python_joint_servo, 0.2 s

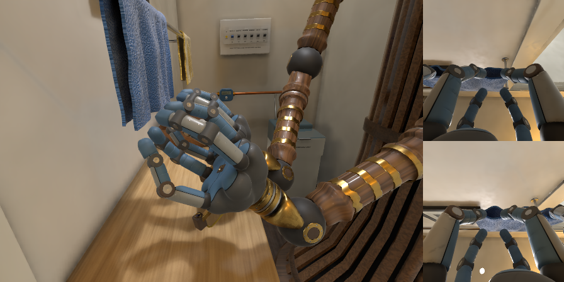R joints -28 22 -50 44 -116 -92 83, 612 182 1105, 78 1 63, -45 71 55, 48, tips 0 -34 180, 33 0 179, 0 34 179, -33 0 179. L joints 14 -11 2 78 -14 63 -28, 613 334 1106, 78 0 62, 44 71 -55, 48, tips 0 34 179, 34 0 179, 0 -34 179, -34 0 179. Torso joints 596. Base. Camera 533 632 1202, 3 -93 -36, -100 -2 -3
right.servo_j([-0.481, 0.388, -0.875, 0.764, -2.019, -1.602, 1.451])
right.gripper.move(0.048)
right.move_thumb(0.000, -0.034, 0.180)
right.move_index(0.033, 0.000, 0.179)
right.move_middle(0.000, 0.034, 0.179)
right.move_ring(-0.033, 0.000, 0.179)
left.servo_j([0.249, -0.187, 0.028, 1.369, -0.238, 1.096, -0.495])
left.gripper.move(0.048)
left.move_thumb(0.000, 0.034, 0.179)
left.move_index(0.034, 0.000, 0.179)
left.move_middle(0.000, -0.034, 0.179)
left.move_ring(-0.034, 0.000, 0.179)
torso.move(0.596)
base.move(0.000, 0.000, 0.000)

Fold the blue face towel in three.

right.servo_j([-0.515, 0.437, -0.868, 0.676, -2.003, -1.640, 1.499])
right.move_thumb(0.000, -0.033, 0.180)
left.servo_j([0.249, -0.154, 0.019, 1.330, -0.219, 1.133, -0.510])
